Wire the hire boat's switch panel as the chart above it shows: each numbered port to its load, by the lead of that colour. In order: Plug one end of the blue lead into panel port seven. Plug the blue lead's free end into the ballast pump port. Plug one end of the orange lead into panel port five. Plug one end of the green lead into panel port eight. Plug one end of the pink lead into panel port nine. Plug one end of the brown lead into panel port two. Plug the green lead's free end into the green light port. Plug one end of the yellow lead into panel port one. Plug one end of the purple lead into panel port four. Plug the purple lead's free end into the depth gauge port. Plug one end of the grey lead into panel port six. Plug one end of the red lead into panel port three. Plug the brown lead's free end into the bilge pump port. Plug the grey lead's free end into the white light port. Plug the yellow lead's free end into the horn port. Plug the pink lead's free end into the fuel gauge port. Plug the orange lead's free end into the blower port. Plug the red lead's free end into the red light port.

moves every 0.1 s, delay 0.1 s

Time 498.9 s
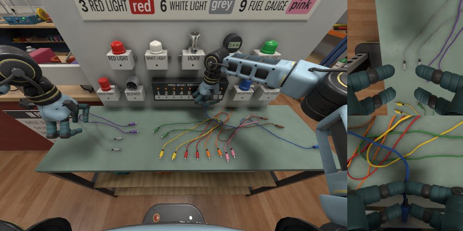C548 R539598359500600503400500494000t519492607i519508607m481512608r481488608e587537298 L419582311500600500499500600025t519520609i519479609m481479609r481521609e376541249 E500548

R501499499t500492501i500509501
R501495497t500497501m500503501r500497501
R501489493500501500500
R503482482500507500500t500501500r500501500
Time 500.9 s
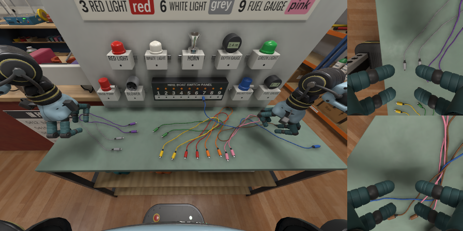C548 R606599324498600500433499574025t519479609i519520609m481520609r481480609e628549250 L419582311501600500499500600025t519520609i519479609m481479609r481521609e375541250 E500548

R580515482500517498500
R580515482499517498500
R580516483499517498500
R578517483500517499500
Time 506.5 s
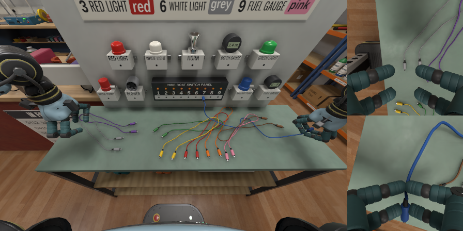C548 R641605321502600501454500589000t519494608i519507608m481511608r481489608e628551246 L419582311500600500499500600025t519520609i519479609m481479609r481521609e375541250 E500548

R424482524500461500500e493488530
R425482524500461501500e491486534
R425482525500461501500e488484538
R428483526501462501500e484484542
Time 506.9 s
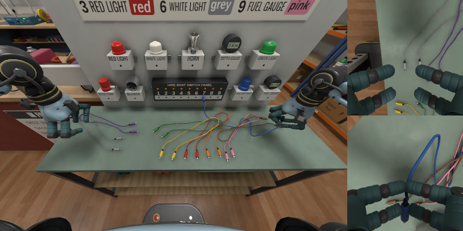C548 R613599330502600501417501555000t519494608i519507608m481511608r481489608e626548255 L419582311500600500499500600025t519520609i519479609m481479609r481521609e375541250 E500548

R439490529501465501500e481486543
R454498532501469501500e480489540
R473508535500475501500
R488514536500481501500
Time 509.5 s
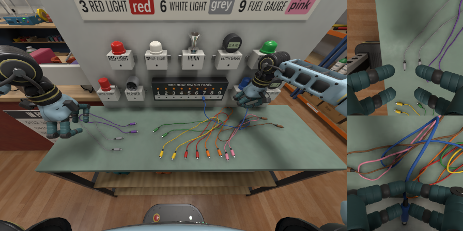C548 R589599358500600504400500496000t519495608i519506608m481511608r481489608e611543282 L419582311500600500499500600025t519520609i519479609m481479609r481521609e375541249 E500548

R500501513501500500500
R500502512
hold
R500501504
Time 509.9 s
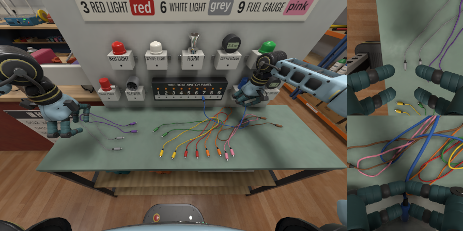C548 R589599362500600505400500496000t519495608i519506608m481511608r481489608e609544286 L419582312500600500499500600025t519520609i519479609m481479609r481521609e376541251 E500548

R500501501
R500500498
R500500496
R499500496
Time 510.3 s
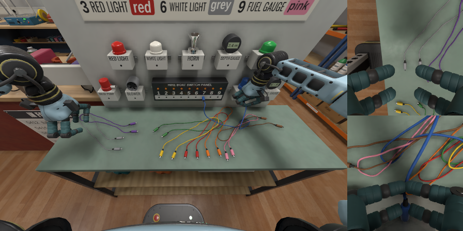C548 R589599361500600505400500496000t519495608i519506608m481511608r481489608e610543285 L419582312500600500499500600025t519520609i519479609m481479609r481521609e376541251 E500548

R499500496
hold
hold
hold
R500500498t500508493i500487489m500487490r500513490
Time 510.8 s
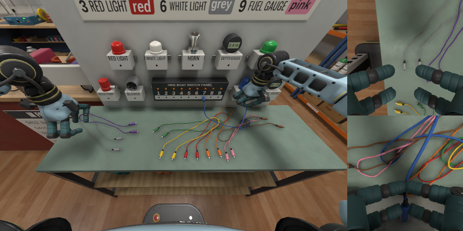C548 R589599359500600505400500496000t519495608i519506608m481511608r481489608e610543283 L419582311500600500499500600025t519520609i519479609m481479609r481521609e375541249 E500548

Rt500499498i500497496m500495496r500505496
R500500499t500489500i500509500m500506500r500494500
Rt500485501i500514501m500509501r500491501
Rt500486502i500516502m500510502r500490502
R500498499t500493501i500509501
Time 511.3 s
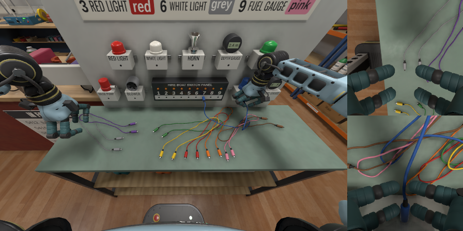C548 R589599360500600505400500496016t519483609i519515608m481517608r481483608e610543283 L419582311500600500499500600025t519520609i519479609m481479609r481521609e375541249 E500548

R500493496m500503501r500497501
R500486491500498500500
R499480477499489500500t500501500r500501500
R498477463498478500500
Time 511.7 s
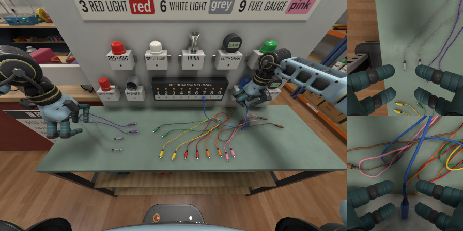C548 R589597358500600505400500495026t519479609i519521609m481521609r481479609e611543282 L419582311500600500499500600025t519520609i519479609m481479609r481521609e375541249 E500548

R496477448497464499500
R494481441496452499500
R489490447496442499500e517501472
R485498458496437499500e511500480
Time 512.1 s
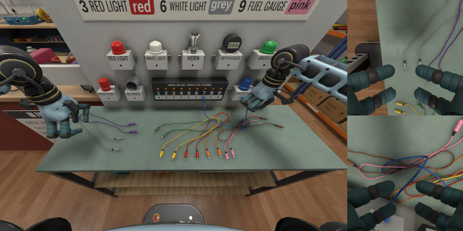C548 R587590342500600502411501453025t519480609i519521609m481521609r481480609e618542273 L419582311501600500499500600025t519520609i519479609m481479609r481521609e375541250 E500548

R480505470497433499500
R477509476498432500500
R474511479499431500500
R473511480499432501500
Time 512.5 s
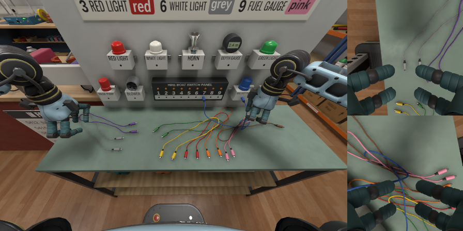C548 R582591332501600500461501408025t519480609i519521609m481521609r481480609e621543267 L419582311500600500499500600025t519520609i519479609m481479609r481521609e376541250 E500548

R471510480499431501500
R468510481499432501500e497500506
R466510480499431501500e496499508
R464511479500432501500e494498510
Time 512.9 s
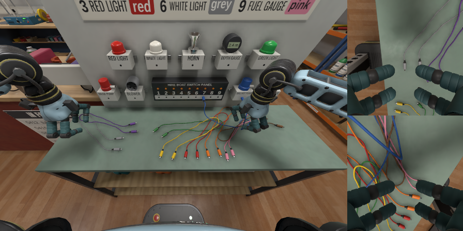C548 R570595325501600500549499413025t519480609i519521609m481521609r481480609e621544268 L419582311500600500499500600025t519520609i519479609m481479609r481521609e375541250 E500548

R463510477500431501500
R463512475500433501500
R466521477499441501500
R472532480499452501500
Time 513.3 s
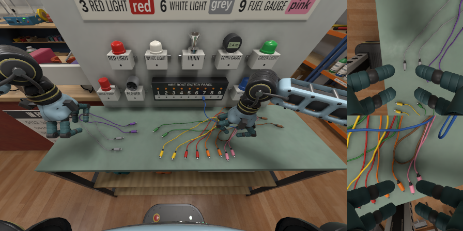C548 R558599317501600500597499475025t519480609i519521609m481521609r481480609e619543271 L419582311500600500499500600025t519520609i519479609m481479609r481521609e376541250 E500548

R482548487499469501500
R491558492500484501500e497516508
R498553496
R501539497
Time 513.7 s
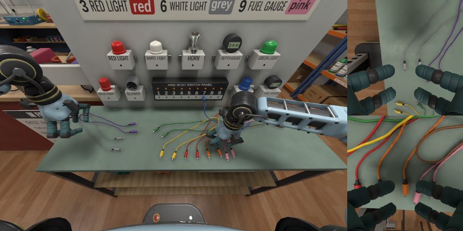C548 R552612314501600499600499510025t519480609i519521609m481521609r481480609e617548276 L419582311500600500499500600025t519520609i519479609m481479609r481521609e376541250 E500548

R501522498
hold
hold
hold
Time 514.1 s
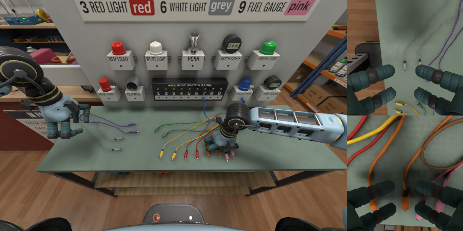C548 R552623313500600499599500511025t519480609i519521609m481521609r481480609e616551277 L419583311500600500499500600025t519520609i519479609m481479609r481521609e376541250 E500548

hold
R501504500t500505500i500495500m500495500r500505500
R501509501500499500500
R501513502t500505500m500495500r500505500
R501513502501499500500t500505500i500495500m500495500r500505500
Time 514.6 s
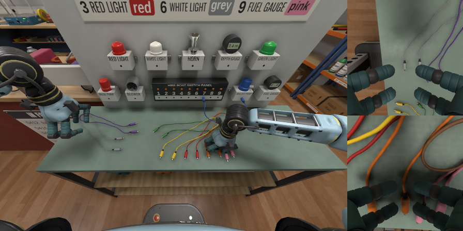C548 R552625313500600499599500511017t519484609i519517609m481517609r481483609e616552277 L419583311500600500499500600025t519520609i519479609m481479609r481521609e376541250 E500548

R501509501t500505500i500495500m500495500r500505500
Rt500505500i500495500m500495500r500505500
Rt500505500i500495500m500498500r500502500
Rt500505500i500496500m500501500r500499500
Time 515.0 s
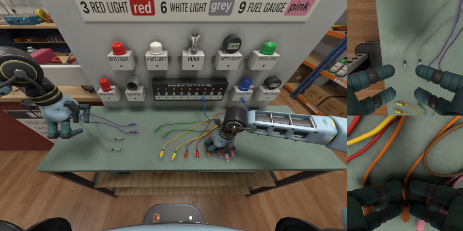C548 R552628314500600500599500512006t519490609i519512609m481513609r481488609e616553278 L419583311501600500499500600025t519520609i519479609m481479609r481521609e376541250 E500548

Rt500505500i500495500
Rt500504501i500496501
R501503499t500504501i500496501r500499501
Rt500500501i500500501
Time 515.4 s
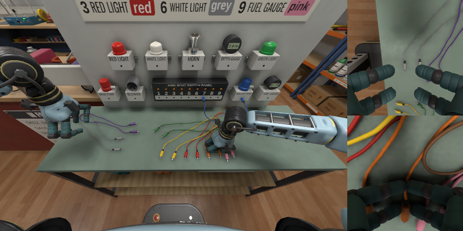C548 R552628314500600501599500512000t519494609i519509609m481514608r481487608e616553278 L419583311501600500499500600025t519520609i519479609m481479609r481521609e376541250 E500548

Rt500503498i500495497m500495498r500505498
Rt500506495i500490493m500490494r500510494
Rt500508493i500487490m500487491r500513491
R501502499t500507494i500488491m500488492r500511492
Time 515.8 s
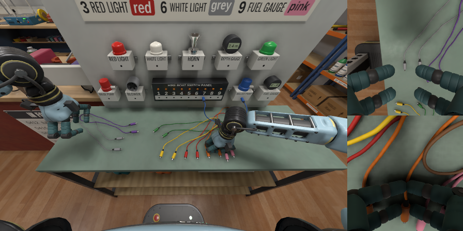C548 R552628314500600501599500512000t519495608i519508608m481513608r481489608e616553278 L419583311501600500499500600025t519520609i519479609m481479609r481521609e376541250 E500548

R501494499
R501484499m500489493
R501464499
R500447499500501500500
